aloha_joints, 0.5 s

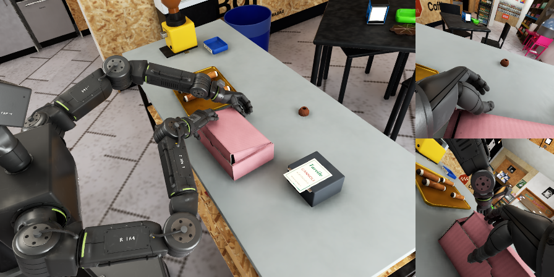R joints 71 14 -70 102 26 -67 53, 562 109 96, 37 23 -90, 77 47 43, 76, tips 13 -5 104, 18 84 105, 3 83 105, -10 84 102, -23 81 89. L joints 101 31 -121 66 92 -21 97, 742 147 57, 28 -73 -62, -84 -50 21, 22, tips 11 -21 104, 17 -55 105, 3 -56 105, -11 -56 102, -23 -58 91. Torso joints 611. Base. Camera 379 -653 812, 17 69 -70, 92 -36 -13
[1.769, 0.535, -2.109, 1.150, 1.605, -0.372, 1.691, 0.27, 0.011, -0.021, 0.104, 0.017, -0.055, 0.105, 0.003, -0.056, 0.105, -0.011, -0.056, 0.102, -0.023, -0.058, 0.091, 1.241, 0.253, -1.219, 1.789, 0.456, -1.166, 0.923, 0.94, 0.013, -0.005, 0.104, 0.018, 0.084, 0.105, 0.003, 0.083, 0.105, -0.010, 0.084, 0.102, -0.023, 0.081, 0.089, 0.611, 0.000, 0.000, 0.000]

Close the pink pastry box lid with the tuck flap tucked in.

[1.768, 0.535, -2.109, 1.148, 1.603, -0.370, 1.692, 0.25, 0.012, -0.022, 0.105, 0.017, -0.055, 0.105, 0.003, -0.056, 0.106, -0.011, -0.055, 0.102, -0.023, -0.058, 0.091, 1.134, 0.279, -1.255, 1.831, 0.275, -1.098, 0.985, 0.93, 0.012, -0.004, 0.105, 0.018, 0.083, 0.105, 0.003, 0.084, 0.105, -0.010, 0.084, 0.102, -0.024, 0.084, 0.088, 0.611, 0.000, 0.000, 0.000]
